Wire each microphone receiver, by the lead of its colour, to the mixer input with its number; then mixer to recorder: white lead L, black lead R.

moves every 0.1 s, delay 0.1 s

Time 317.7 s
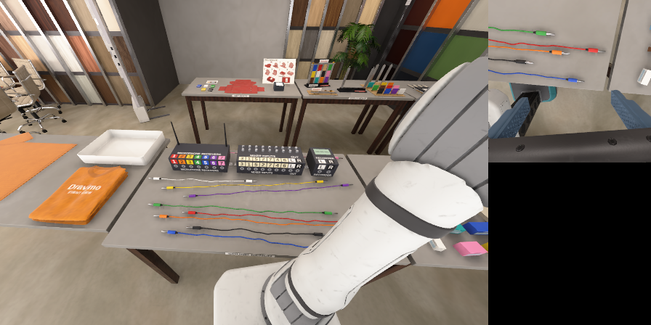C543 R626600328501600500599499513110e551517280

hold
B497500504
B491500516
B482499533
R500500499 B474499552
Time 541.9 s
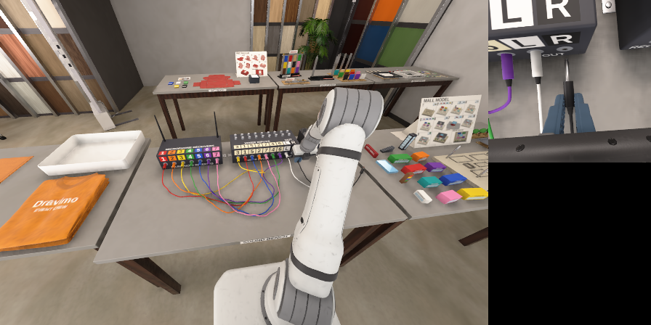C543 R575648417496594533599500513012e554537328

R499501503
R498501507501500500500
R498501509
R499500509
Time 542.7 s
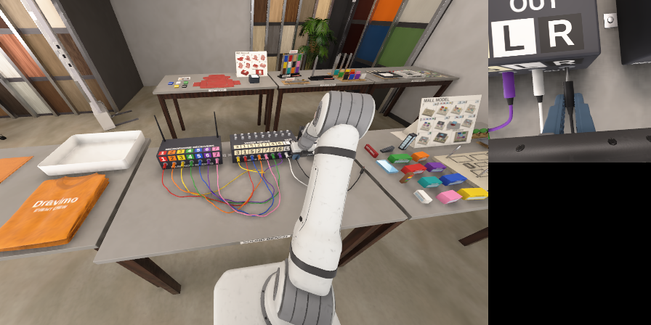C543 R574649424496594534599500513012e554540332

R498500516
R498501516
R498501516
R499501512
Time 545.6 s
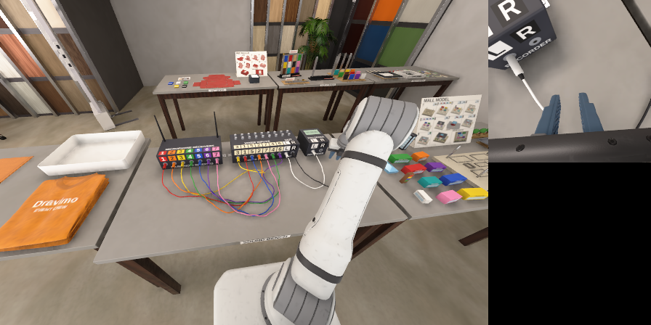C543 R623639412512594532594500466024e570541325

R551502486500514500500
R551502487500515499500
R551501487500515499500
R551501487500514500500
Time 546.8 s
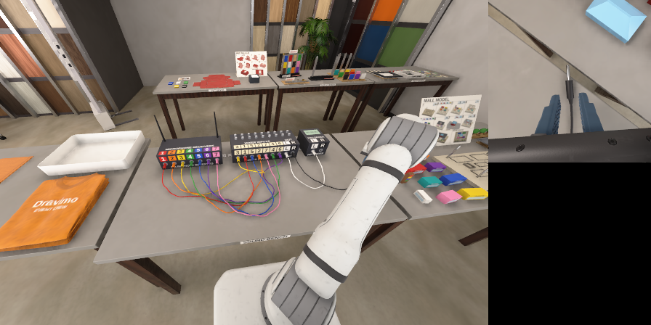C543 R660641403522594526577500436024e588552325

R504504499500483500500
R504504499500482500500
R504504499500482500500
R504504498500482500500
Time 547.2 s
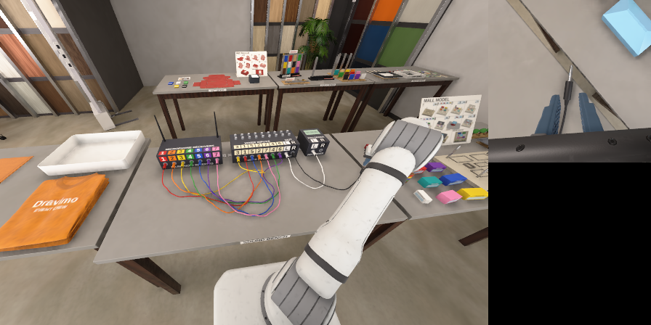C543 R662642402515594531590500457024e591554324

R504504498500482500500
R504504499500482500500
R504505499500482500500
R504504498500483500500
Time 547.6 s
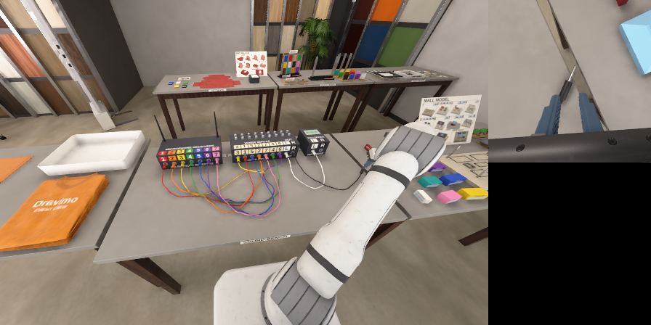C543 R664644402507594533598500482024e595557324

R504504497500483500500
R503505498500483500500
R502514499500487501500
R502520499500493500500
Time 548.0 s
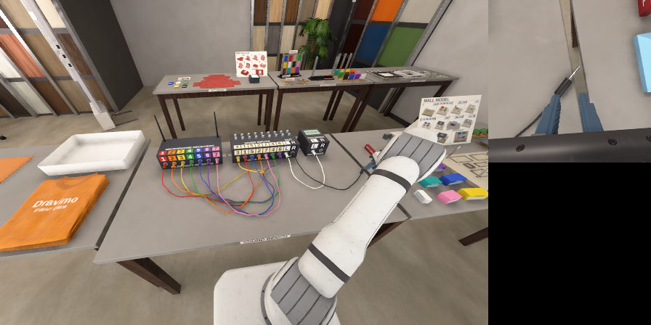C543 R665647401498594534600500507024e599562324

R501519499500497500500
R500511500
R500505500
hold
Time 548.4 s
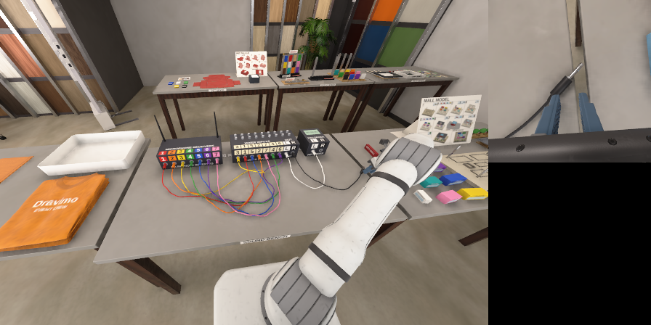C543 R666653401496594534599500511024e601566325

hold
R500500500500500500476
R500500500
hold
hold
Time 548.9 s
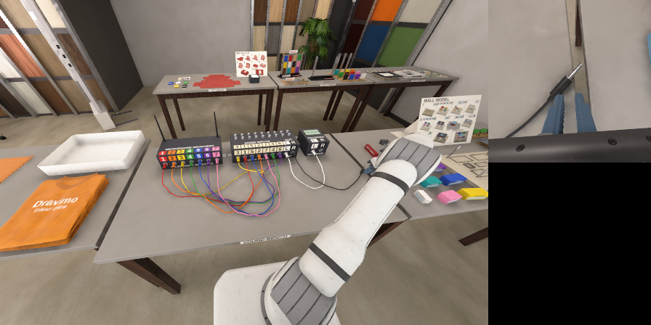C543 R666654401496594534599500511010e601566325

hold
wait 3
R500500500500500500528
hold
hold
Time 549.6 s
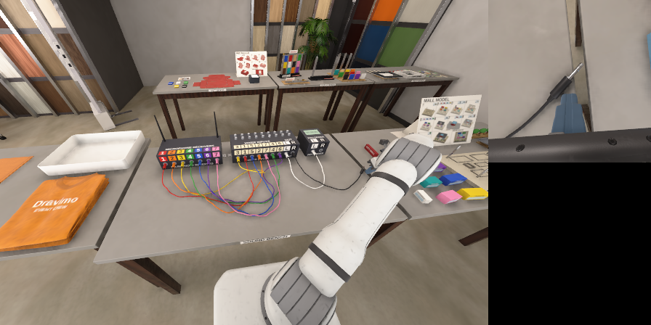C543 R666654401496594534599500511000e601566325

hold
hold
hold
hold
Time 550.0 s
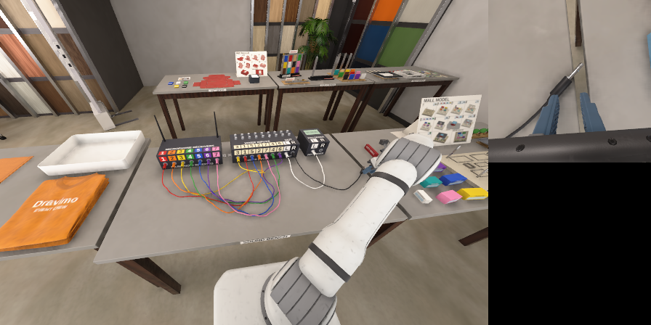C543 R666654401496594534599500511028e601566325

hold
R500491499
R500476500
R500464500
R500461500
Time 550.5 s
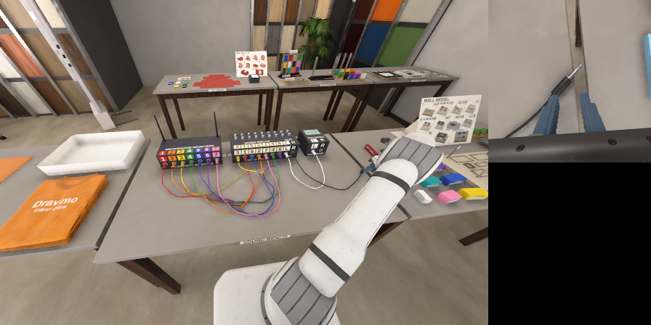C543 R666649401497594534599500511028e600565325

R500470500
R500485500
hold
hold
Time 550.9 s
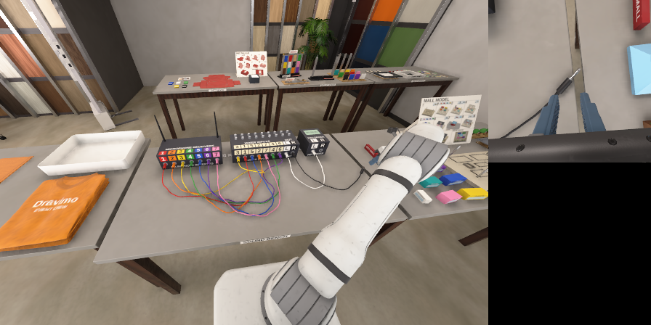C543 R666637401497594534599500511028e599561323

hold
R499504500500507500496
R498508502500515500500
R496510503500518500500
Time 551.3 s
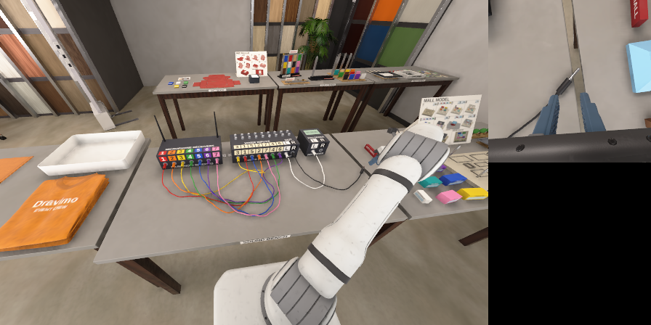C543 R665639401500594534600500501024e597559323

R496510502500518500500
R497510502500517500500
R497509502500517500500
R497510502500517500500
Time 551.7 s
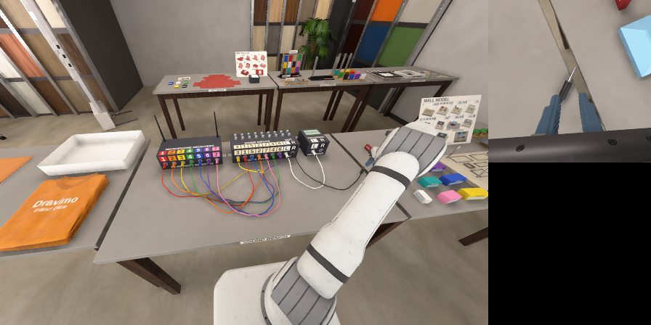C543 R664643402507594533598500478024e595558324

R497509502500518499500
R497509501500518499500
R496510501500517500500
R497510501500517500500
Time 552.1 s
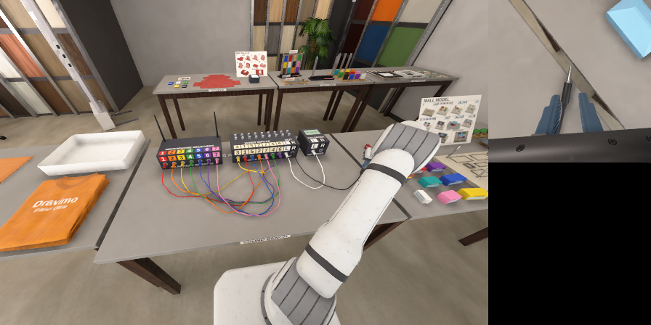C543 R663647403516594530589500454024e592556325

R497511502500517500500
R497516501500512500500
R499522500500507500500
R500519499
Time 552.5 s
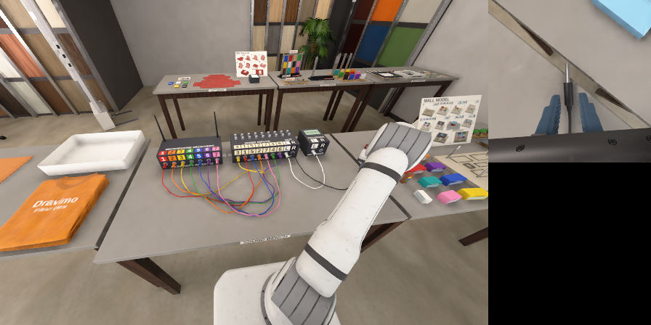C543 R661653403522594527577500437024e591557328

R500512500
R500504500
R500503500
R500503500500500500476
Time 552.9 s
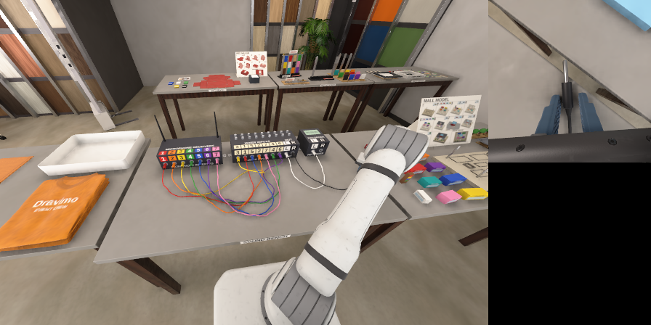C543 R662657403522594526576500436024e592559329

hold
hold
hold
hold
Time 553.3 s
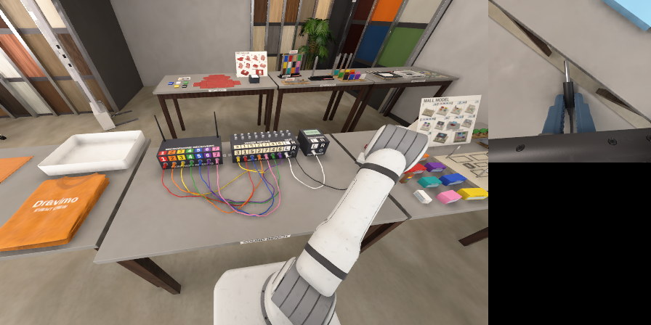C543 R661657403522594527576500435013e592559329

hold
R493501492
R487499484
R485489482
R488478488499499500500
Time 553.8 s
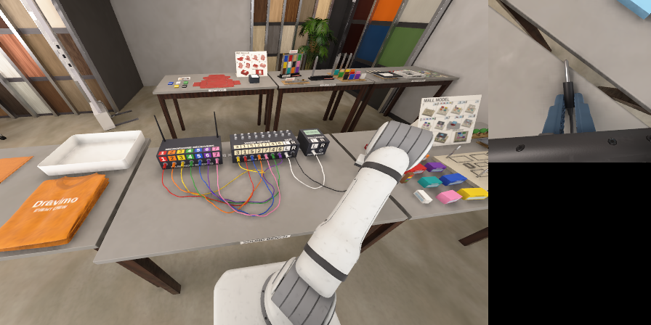C543 R658656399522594526576500435013e590555327

R487471497499495500500
R483471505500491501500
R478479512500486501500
R474489515500483500500
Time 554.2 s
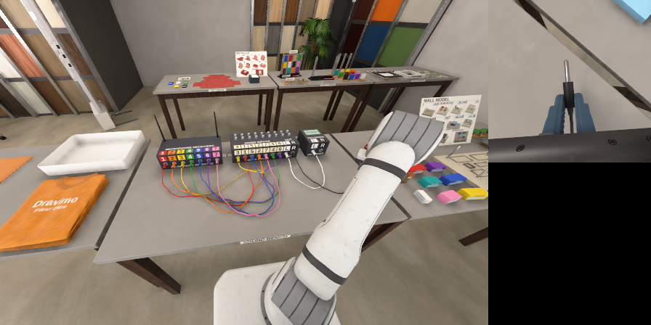C543 R650644400519594528584500445013e584547323

R472495516500482500500
R472496515500482500500
R472496514500481500500
R472496515500481501500
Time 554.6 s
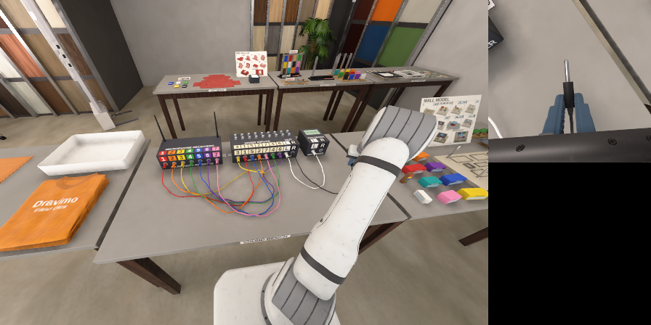C543 R640643405512594532594499466013e581545324

R472495515500482501500
R472495515500482500500
R472495514500482500500
R473497515500482500500
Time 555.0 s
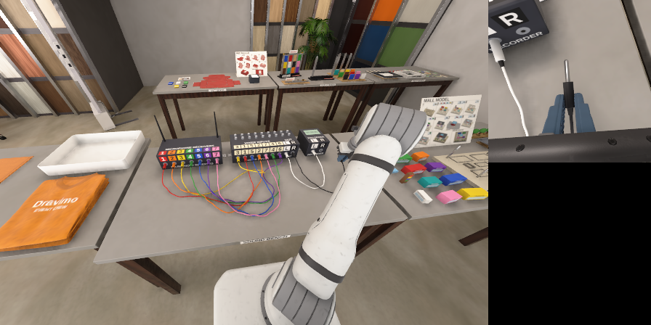C543 R628641412503594534600499493013e577544325

R477505518500485501500
R482513520500490501500
R489520520500495500500
R495519517
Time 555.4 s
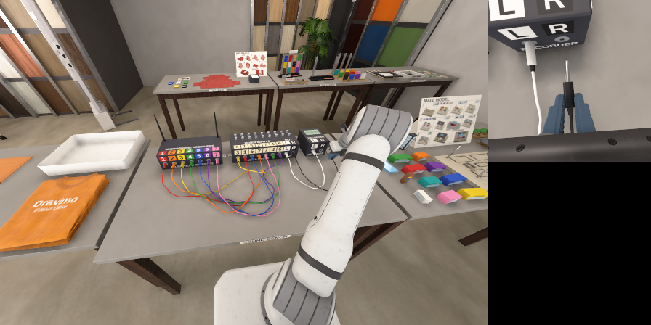C543 R619644419496594533599500512013e575547330

R498513510
hold
hold
hold
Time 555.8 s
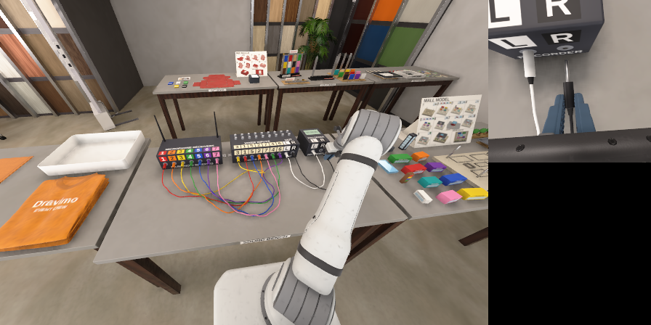C543 R618648423496594533599500513013e576552334

R500500500500499500500
hold
R500500502
R500500506
R499500509
